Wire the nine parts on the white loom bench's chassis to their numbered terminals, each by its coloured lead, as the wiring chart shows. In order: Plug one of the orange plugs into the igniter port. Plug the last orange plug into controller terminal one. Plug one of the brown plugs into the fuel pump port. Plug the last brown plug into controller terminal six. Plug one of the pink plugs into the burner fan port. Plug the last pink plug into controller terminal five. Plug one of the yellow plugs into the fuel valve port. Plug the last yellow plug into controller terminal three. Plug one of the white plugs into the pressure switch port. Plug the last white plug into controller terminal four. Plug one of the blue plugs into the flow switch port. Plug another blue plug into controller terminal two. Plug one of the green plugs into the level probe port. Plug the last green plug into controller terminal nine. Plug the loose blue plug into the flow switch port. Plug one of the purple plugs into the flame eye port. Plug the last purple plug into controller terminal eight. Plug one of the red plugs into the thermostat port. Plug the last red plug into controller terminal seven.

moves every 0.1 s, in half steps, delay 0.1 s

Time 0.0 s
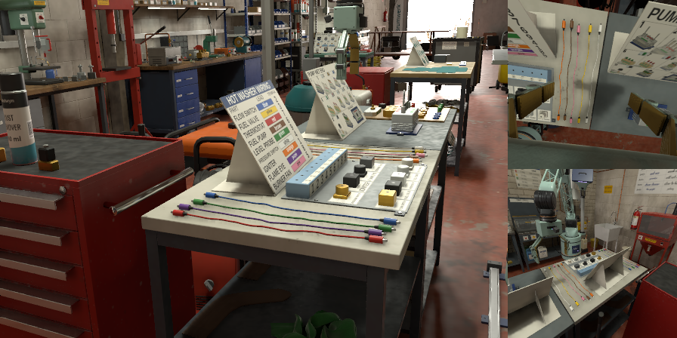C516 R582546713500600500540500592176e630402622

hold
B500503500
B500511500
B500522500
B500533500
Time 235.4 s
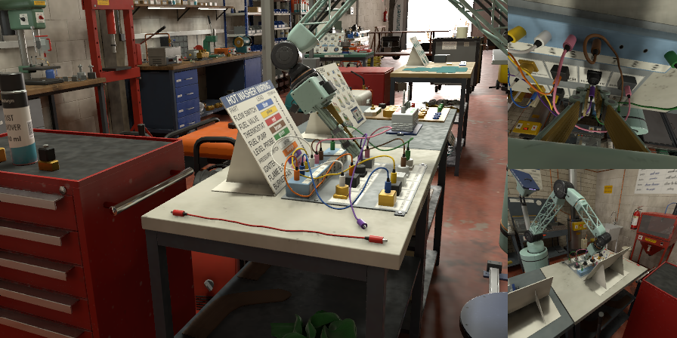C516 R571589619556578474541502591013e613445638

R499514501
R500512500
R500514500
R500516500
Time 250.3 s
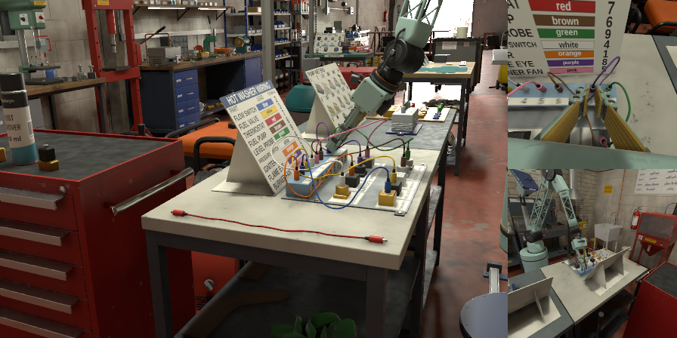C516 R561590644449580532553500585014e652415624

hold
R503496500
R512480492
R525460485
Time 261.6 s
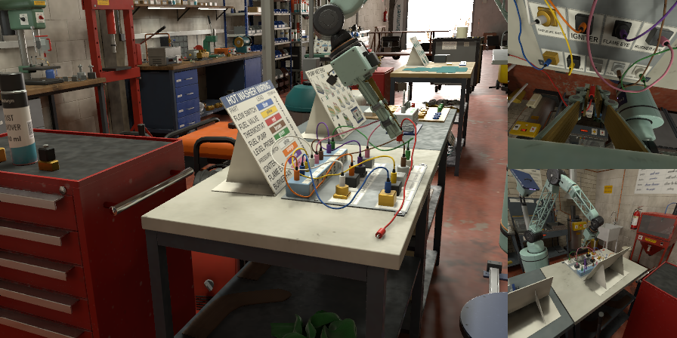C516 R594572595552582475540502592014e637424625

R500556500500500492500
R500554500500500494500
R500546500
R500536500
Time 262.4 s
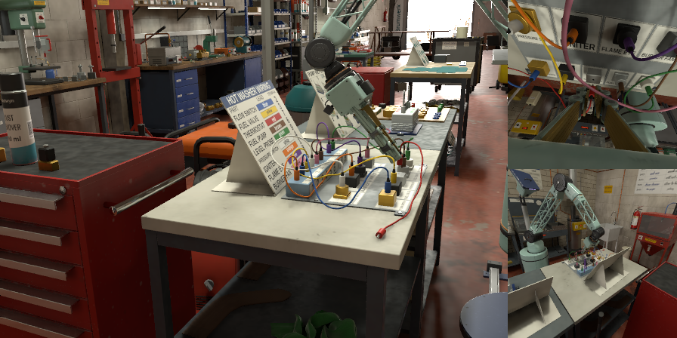C516 R594586595556579475541500591014e626433624

hold
hold
hold
R501508501499500501500
R500516503497500503500
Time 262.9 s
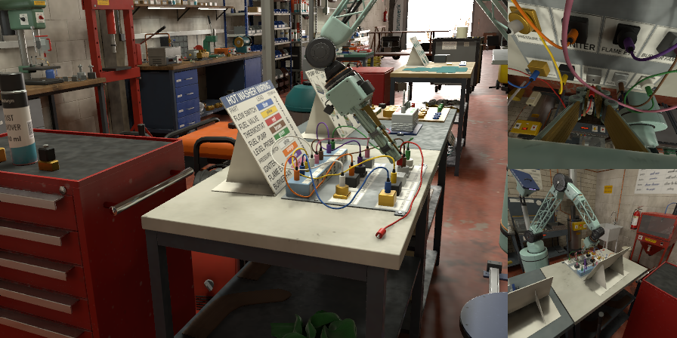C516 R594587595556579475541501591014e626433624

R500520500
R500516500
R500514500
R500512500
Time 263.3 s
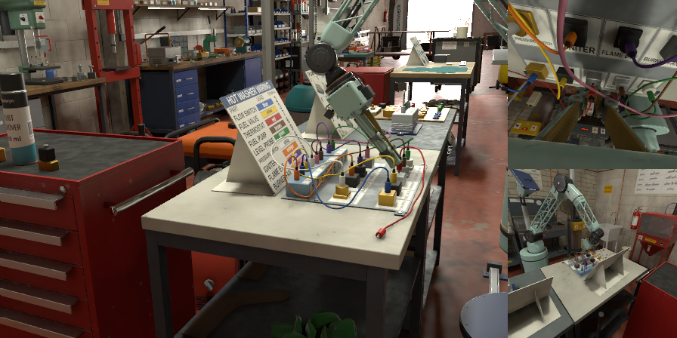C516 R594590595555579474541502591014e625434624

R500514500
R500516500
R500520500
R500522500
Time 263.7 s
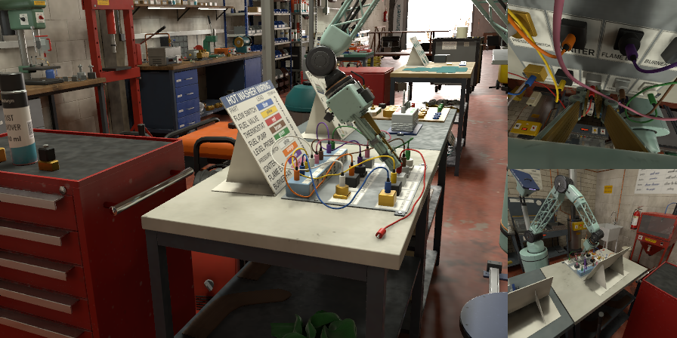C516 R594592595555579473541502591014e623435624

hold
hold
hold
hold
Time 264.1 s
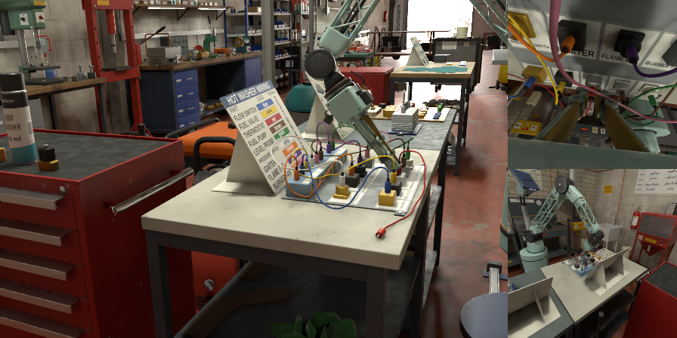C516 R594593595556579473541502591014e622436624

R501506499
R500500500
R500498500
hold
hold
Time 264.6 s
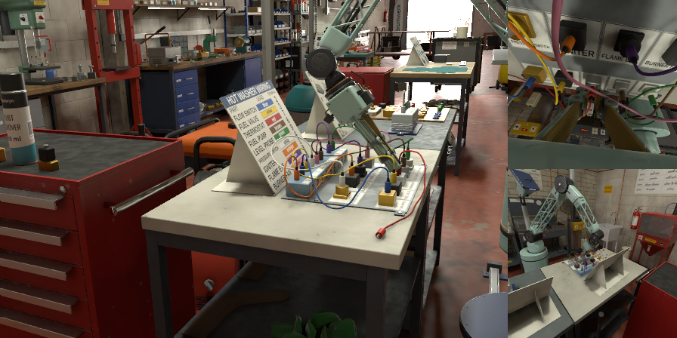C516 R594593595555580474541502591014e623435624

hold
R500500500500500500512
hold
hold
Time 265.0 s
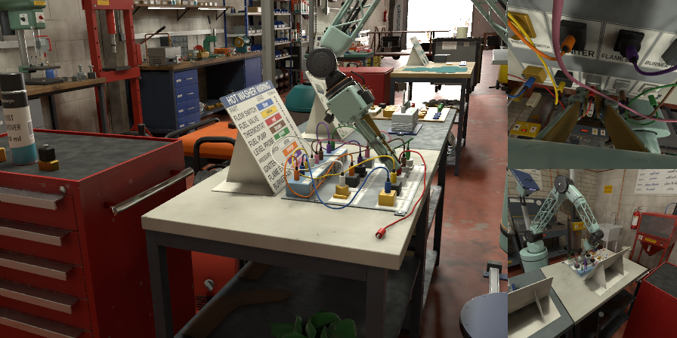C516 R594593595555580474541502591019e623435624

hold
hold
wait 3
R494488503
R488466508
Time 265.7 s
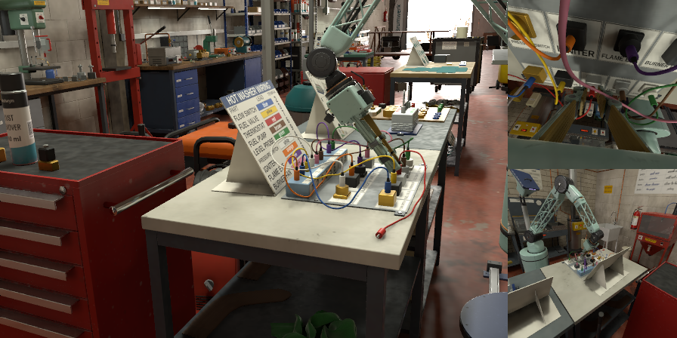C516 R593592595555580474541502591026e624435624

R479440511
R472424513
R468416514499502499500
R467414513497508497500
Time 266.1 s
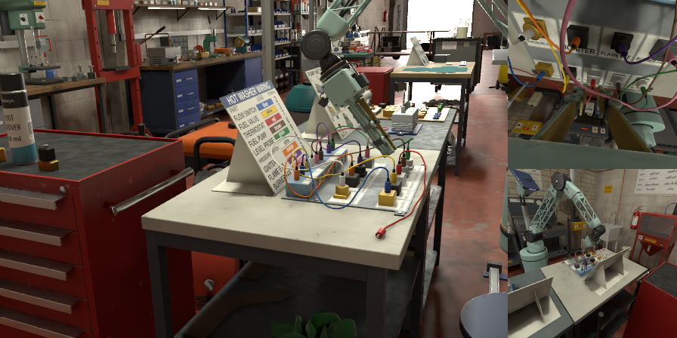C516 R589580597554580474541502591026e628431626

R468414506496518496500
R467416500494528495500
R467416492494534495500
R467420483491538495500
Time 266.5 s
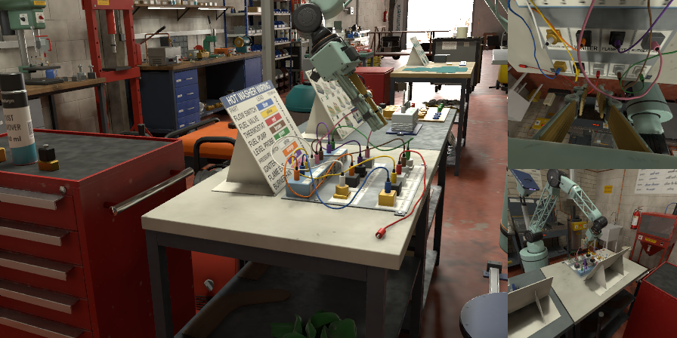C516 R581559598549578462557504582026e636425632

R467428467491540495500
R472436453490540496500
R479452434490540496500
R484470423491540498500
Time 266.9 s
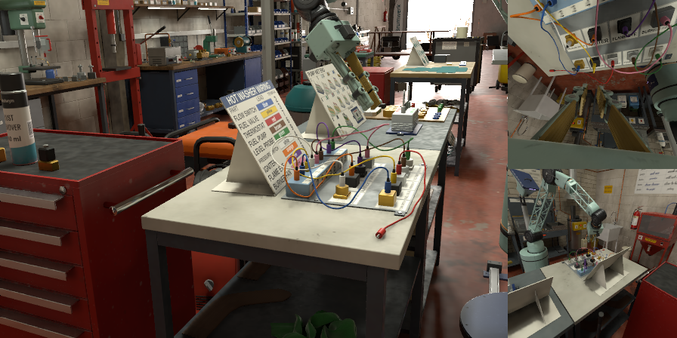C516 R575546589538575447577506563026e643420634

R488490416491542498500
R493502413491542498500
R499514415490542499500
R502524415490542499500
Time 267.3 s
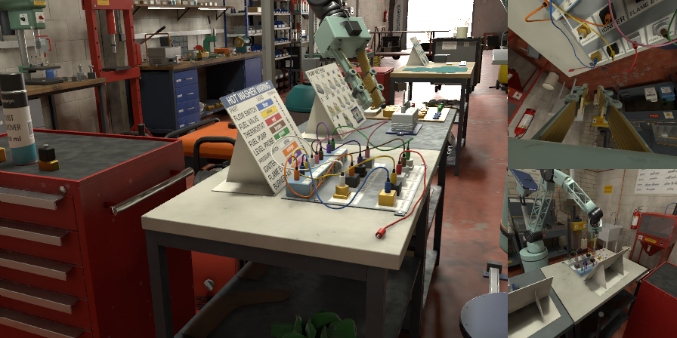C516 R573546571523572435592505539026e649416630

R505526415490542499500
R504530419492542500500
R505534421492542500500
R504536422493542499500
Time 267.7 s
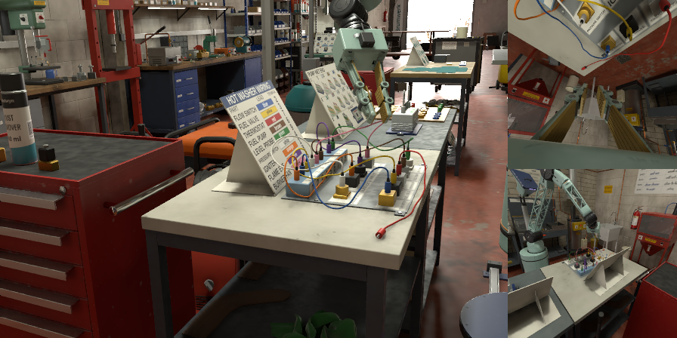C516 R574552553504568426599505511026e655413625

R502540423493542499500
R502542423494542500500
R503546429494542500500
R501548436496540499500
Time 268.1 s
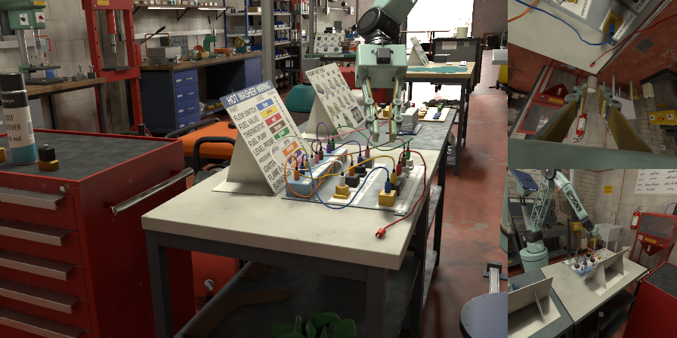C516 R574561537484564425598503482026e657413617

R500550443496536499500
R500554446496534499500
R498560449496530499500
R498564455497524500500
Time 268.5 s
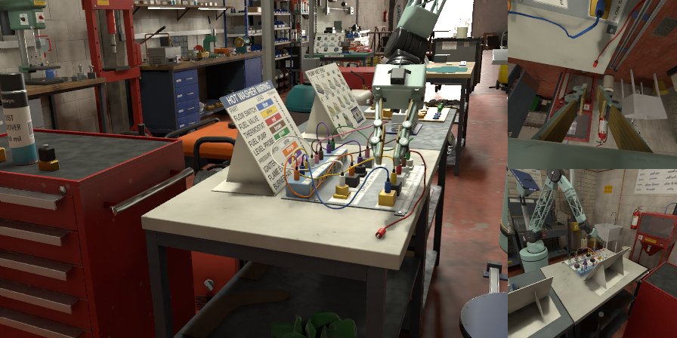C516 R573572525468562428592501460026e654416606

R496568463497518500500
R494566471
R492562476500504500500
R492556482
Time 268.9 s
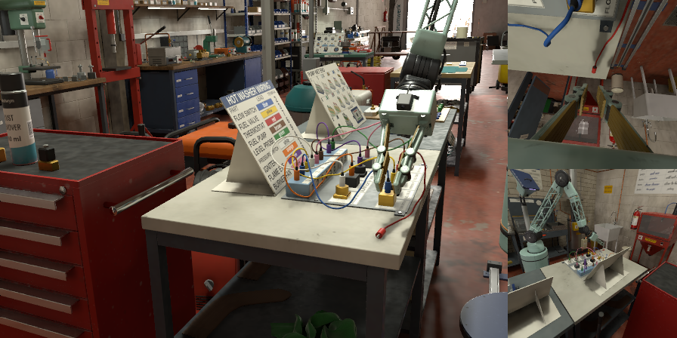C516 R572585519463561430588500453026e645424596

R494550486
R494538492
R497526494
R500514497
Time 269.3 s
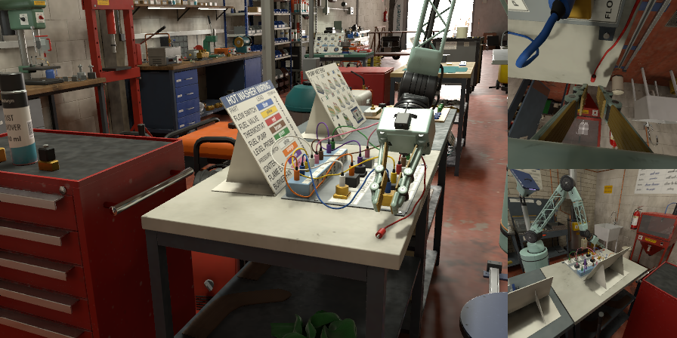C516 R571593516463561430588500453026e638430592

R500510497
hold
hold
hold
R497508494500502500500
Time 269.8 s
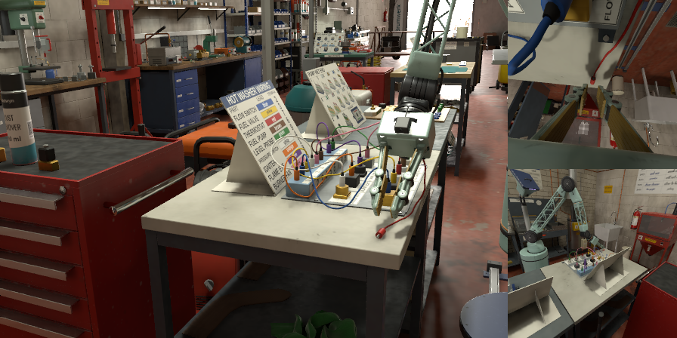C516 R571594516462561431588500452026e638431591

R494518489500504500500
R492530485500504500500
R492532485500504500500
R492530488500504500500
